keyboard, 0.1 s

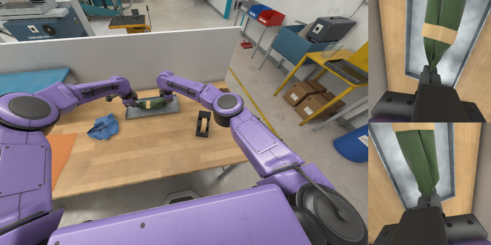R -97 564 566, -5 95 30, -18 -31 94, 9. L -310 563 528, -6 95 30, 17 31 -94, 7. Base. Head -10 55. Camera 621, 0 82 57, 100 0 0

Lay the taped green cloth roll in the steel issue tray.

R> f4 x4 L> f4 w1 x2
